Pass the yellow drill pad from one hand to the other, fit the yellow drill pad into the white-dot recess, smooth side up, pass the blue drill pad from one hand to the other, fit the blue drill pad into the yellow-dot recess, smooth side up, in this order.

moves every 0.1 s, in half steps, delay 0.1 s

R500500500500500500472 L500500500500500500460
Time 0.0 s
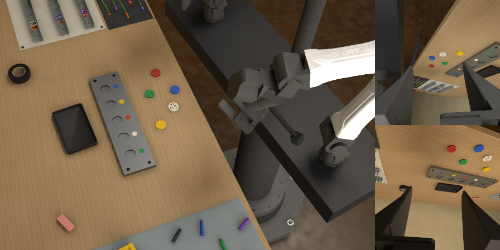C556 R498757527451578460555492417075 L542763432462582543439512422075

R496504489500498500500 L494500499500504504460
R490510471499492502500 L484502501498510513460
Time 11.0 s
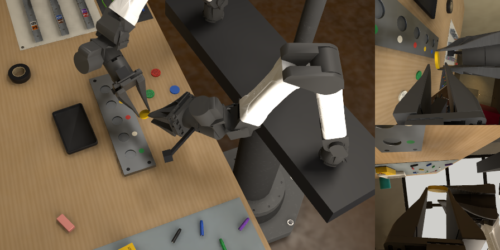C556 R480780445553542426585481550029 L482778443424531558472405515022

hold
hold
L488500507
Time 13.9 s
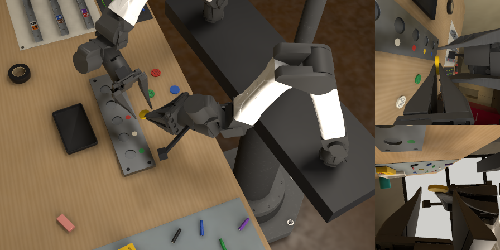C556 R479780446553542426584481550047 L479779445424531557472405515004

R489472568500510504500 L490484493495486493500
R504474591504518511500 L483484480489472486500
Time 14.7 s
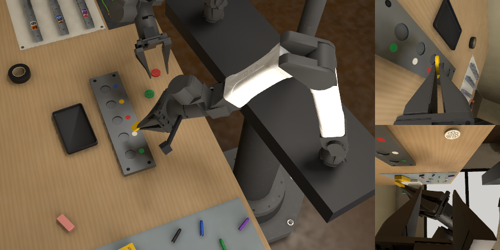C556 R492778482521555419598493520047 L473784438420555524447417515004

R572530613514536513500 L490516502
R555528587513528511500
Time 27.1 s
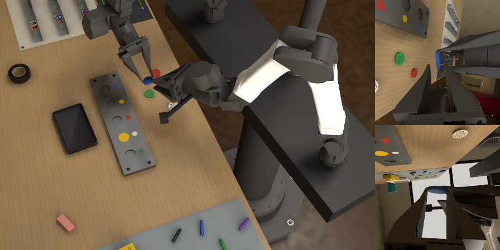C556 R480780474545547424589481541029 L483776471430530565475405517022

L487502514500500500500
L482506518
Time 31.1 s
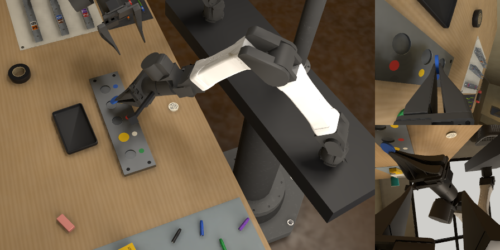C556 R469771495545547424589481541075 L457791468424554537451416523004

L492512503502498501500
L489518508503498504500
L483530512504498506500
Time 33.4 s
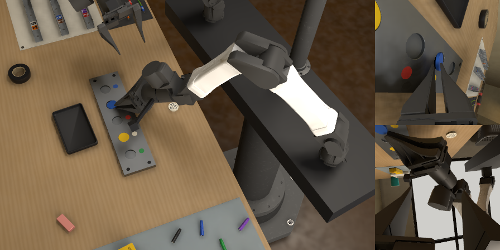C556 R469771495545547424589481541075 L454799470422551537454414520009

L493542510497500492500
L505554504495500487500
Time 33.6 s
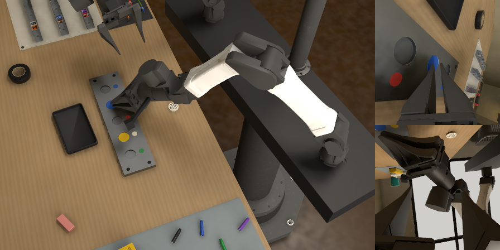C556 R469771495545547424589481541075 L452800471422550538454414520009

L513560502494500484500
L519568498495500482500
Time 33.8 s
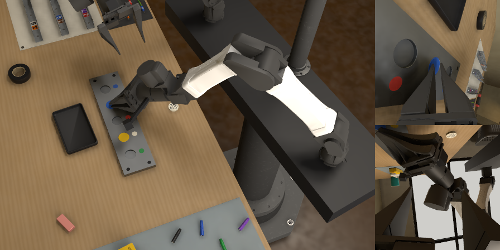C556 R469771495545547424589481541075 L452801471422551537454414520009

L522574495494500479500
L524574496
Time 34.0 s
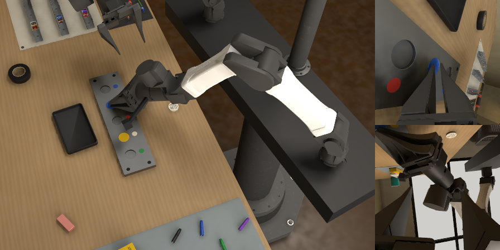C556 R469771495545547424589481541075 L451801471422551537453414520009

L526576497
hold
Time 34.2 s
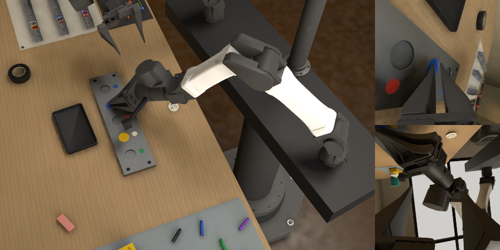C556 R469771495545547424589481541075 L451801472422551537454414520009

hold
L529552492495500482500
L529526490496500485500
L533488487496500489500
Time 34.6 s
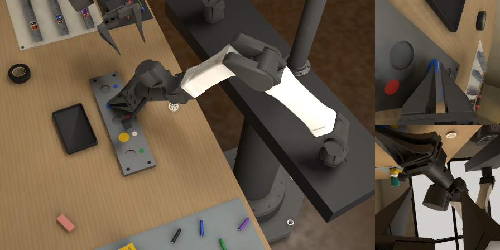C556 R469771495545547424589481541075 L451800471422551537454414520009

L537448484498500495500
L543412481500500500500
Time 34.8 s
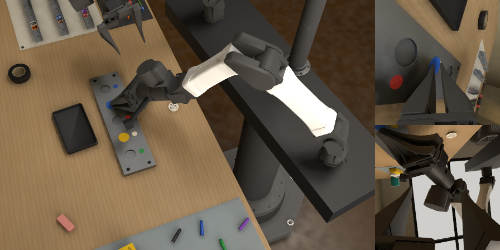C556 R469771495545547424589481541075 L454799469424553536451415521009

L546384478502500505540
L555384474504502506540
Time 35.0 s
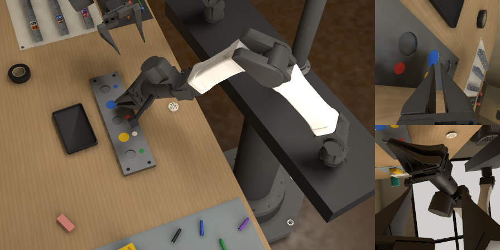C556 R469771495545547424589481541075 L458791468423553536451415521020

L559402471503502504540
L554436471500500500532
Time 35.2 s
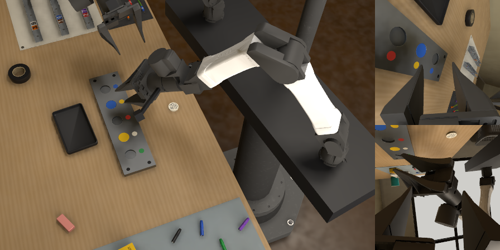C556 R469771495545547424589481541075 L462781466422550538454414520051

L541464475
L527484482
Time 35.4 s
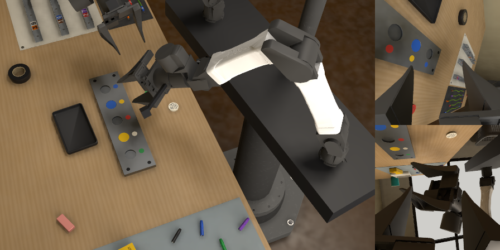C556 R469771495545547424589481541075 L466777464422550537454414520075

hold
hold
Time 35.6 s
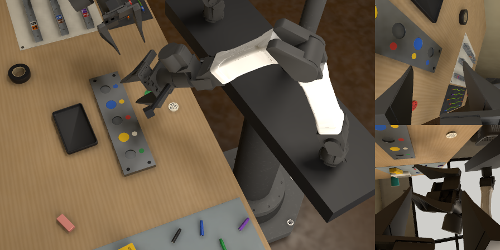C556 R469771495545547424589481541075 L467777463423551537453414520075

hold
hold
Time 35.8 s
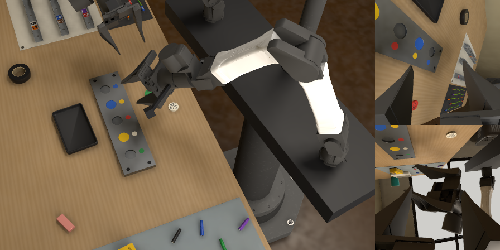C556 R469771495545547424589481541075 L467777463423551537453414520075

hold
hold
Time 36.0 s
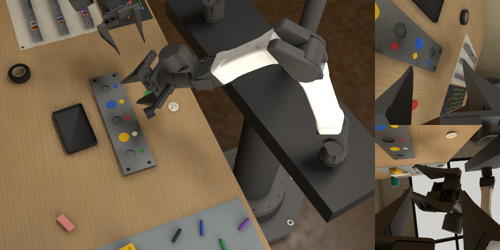C556 R469771495545547424589481541075 L467777463423551537453414520075

hold
hold
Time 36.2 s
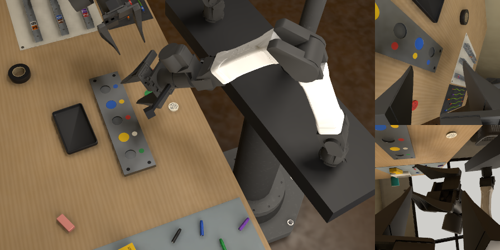C556 R469771495545547424589481541075 L467777463423551537453414520075

hold
hold
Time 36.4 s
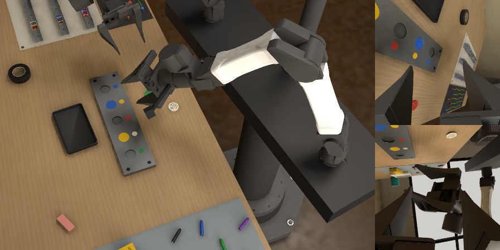C556 R469771495545547424589481541075 L467777463423551537453414520075

done
